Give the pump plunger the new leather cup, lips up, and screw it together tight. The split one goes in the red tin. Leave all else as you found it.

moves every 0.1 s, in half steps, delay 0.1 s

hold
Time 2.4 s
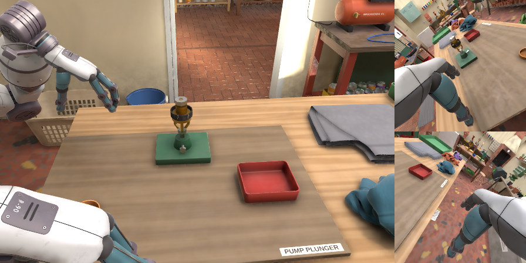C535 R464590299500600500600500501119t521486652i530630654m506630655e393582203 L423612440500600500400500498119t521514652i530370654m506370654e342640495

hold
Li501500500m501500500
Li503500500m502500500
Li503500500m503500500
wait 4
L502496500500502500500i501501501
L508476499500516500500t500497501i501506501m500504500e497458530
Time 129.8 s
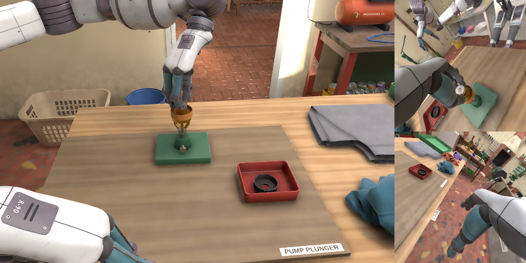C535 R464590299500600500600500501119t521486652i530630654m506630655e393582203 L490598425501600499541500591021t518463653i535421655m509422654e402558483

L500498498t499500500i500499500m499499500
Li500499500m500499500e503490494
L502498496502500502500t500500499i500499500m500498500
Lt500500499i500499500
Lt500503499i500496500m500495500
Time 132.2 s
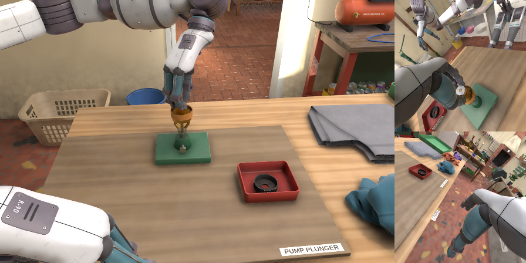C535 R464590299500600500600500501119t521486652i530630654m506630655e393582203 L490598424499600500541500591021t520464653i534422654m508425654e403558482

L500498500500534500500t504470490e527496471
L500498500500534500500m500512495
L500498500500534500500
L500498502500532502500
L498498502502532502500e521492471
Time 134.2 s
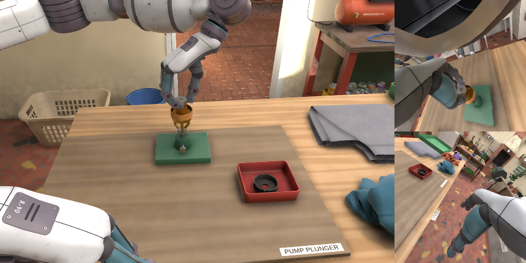C535 R464590299500600500600500501119t521486652i530630654m506630655e393582203 L490598423499600500585501552016t515461651i534420655m508429653e413553468

Lt507475492m500507497
L498498504t508473492i497524492m500510497
L498500500
hold
Lt508472490m499508496
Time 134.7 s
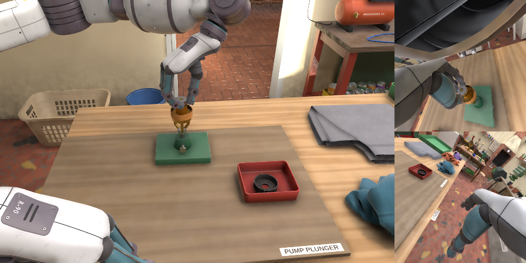C535 R464590299500600500600500501119t521486652i530630654m506630655e393582203 L490598423499600499585501552015t515461652i536422655m509430654e413553468

L500500504
Lt508475492i496520494m499506497
L498500504t503490498i498509498m500503499
L499500506500500498500t500501500i500501500m501500500
Li500500499m501499500
L499498506502500496500t500501500i500500499m501499500
L499482506i499500500m500499500
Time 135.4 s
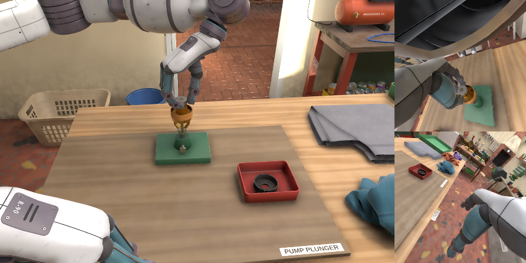C535 R464590299500600500600500501119t521486652i530630654m506630655e393582203 L491598423500600499585501552019t515463652i536419656m509429654e413552468

Re500498500 L496456504t500502500i499499500m500498500e496468498
L488430503t501505500i499496499m500493499e488444497
L476414499t504509501i499493499m500486499e478426502
L451412493t505510501i499492499m500485500e466432520
L430414490t505511501i499491500m500487501e454448537
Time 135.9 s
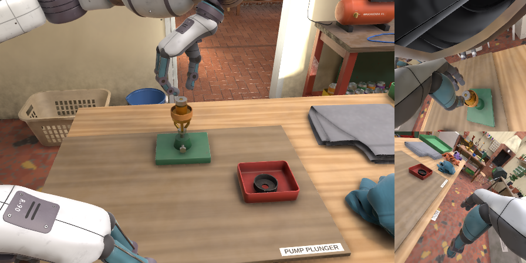C535 R464590299500600500600500501119t521486652i530630654m506630655e393582203 L487584424501600500585499552034t517470653i535413655m509416654e409539470

L424432490t503511500i499491500m500490500e453466544
L435452493t502512500i499490500m500490500
L459476495t501511500i500490500m500490500
Lt500507500i500493500m500493500
Lt500502500
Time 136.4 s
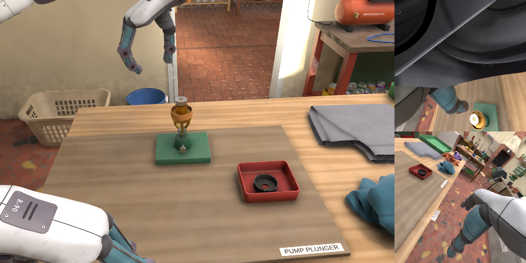C535 R464590299500600500600500501119t521486652i530630654m506630655e393582203 L473570422502600500585498552067t521487653i534399655m509399654e400534477

L502502500
hold
hold
hold
hold
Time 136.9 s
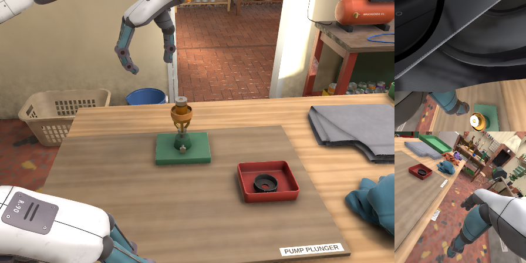C535 R464590299500600500600500501119t521486652i530630654m506630655e393582203 L473571422501600500585499552070t521487653i534397655m509397654e401535477

hold
hold
hold
hold
hold
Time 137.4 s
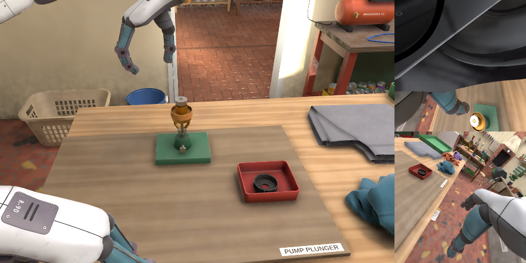C535 R464590299500600500600500501119t521486652i530630654m506630655e393582203 L473571422501600500585499552070t521487653i534397655m509397654e401535477

hold
hold
hold
hold
hold
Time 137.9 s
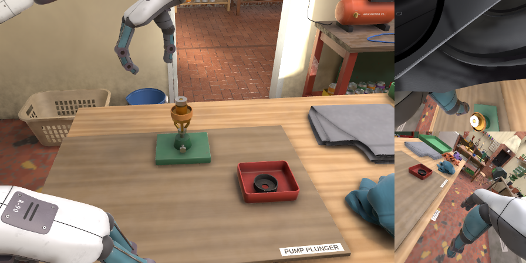C535 R464590299500600500600500501119t521486652i530630654m506630655e393582203 L473571422501600500585499552070t521487653i534397655m509397654e401535477

done
